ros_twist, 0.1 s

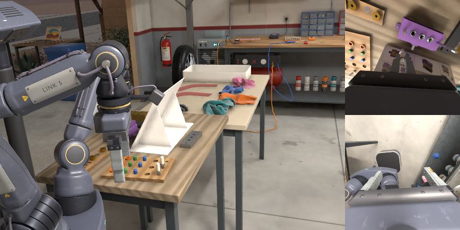R 320 -306 378, 0 0 -100, 0 -100 0, 110. L 212 672 189, 0 0 -100, 13 99 0, 12. Base. Camera 432 -1011 723, 0 94 -33, 100 -3 -6

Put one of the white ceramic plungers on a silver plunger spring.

right_twist: {linear: {x: 0.000, y: 0.000, z: 0.000}, angular: {x: 0.00, y: 0.00, z: 0.00}}
right_gripper: {position: 0.110}
left_twist: {linear: {x: -0.089, y: 0.187, z: -0.078}, angular: {x: 0.00, y: 0.00, z: 0.00}}
left_gripper: {position: 0.000}
cmd_vel: {linear: {x: 0.000, y: 0.000}, angular: {z: 0.00}}
